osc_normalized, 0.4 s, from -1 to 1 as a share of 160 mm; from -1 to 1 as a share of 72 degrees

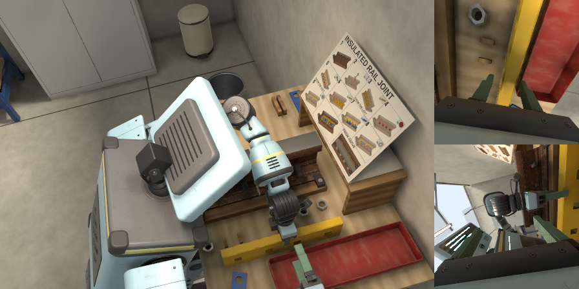R 417 -232 297, 0 100 0, 0 0 -100, 110. L 432 -79 106, -1 -1 -100, 0 -100 1, 55. Base. Camera 233 -571 1316, 5 61 -79, 97 -23 -12

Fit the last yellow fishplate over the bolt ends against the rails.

[0.000, 0.000, 0.000, 0.000, 0.000, 0.000, -1.00, 0.000, 0.001, -0.039, 0.005, -0.001, 0.000, 0.01, 0.000, 0.000, 0.000]
